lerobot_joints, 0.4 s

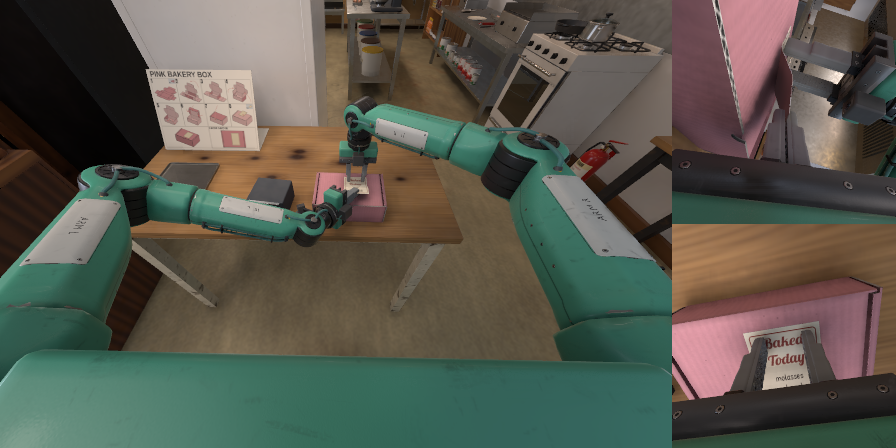R joints 87 13 -92 63 -91 86 51, 718 -53 90, -1 0 -100, -2 -100 0, 36. L joints 79 27 -112 109 -26 -51 27, 632 -44 104, 80 -58 -15, 18 0 98, 0. Torso joints 593. Base. Camera 131 2 578, 62 1 -78, 2 -100 0
{"right_j1.pos": 86.7, "right_j2.pos": 13.3, "right_j3.pos": -92.5, "right_j4.pos": 63.1, "right_j5.pos": -91.2, "right_j6.pos": 85.8, "right_j7.pos": 51.0, "right_grip.pos": 33, "left_j1.pos": 79.4, "left_j2.pos": 27.3, "left_j3.pos": -112.0, "left_j4.pos": 109.0, "left_j5.pos": -25.9, "left_j6.pos": -51.2, "left_j7.pos": 26.9, "left_grip.pos": 0, "t1.pos": 592.9, "forward.pos": 0.0, "left.pos": 0.0, "turn_left.pos": 0.0}

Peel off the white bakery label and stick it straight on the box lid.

{"right_j1.pos": 86.4, "right_j2.pos": 13.2, "right_j3.pos": -92.6, "right_j4.pos": 63.0, "right_j5.pos": -91.4, "right_j6.pos": 85.6, "right_j7.pos": 50.9, "right_grip.pos": 33, "left_j1.pos": 79.5, "left_j2.pos": 27.3, "left_j3.pos": -112.0, "left_j4.pos": 109.1, "left_j5.pos": -25.7, "left_j6.pos": -51.1, "left_j7.pos": 26.9, "left_grip.pos": 14, "t1.pos": 592.5, "forward.pos": -0.2, "left.pos": 0.1, "turn_left.pos": 0.0}
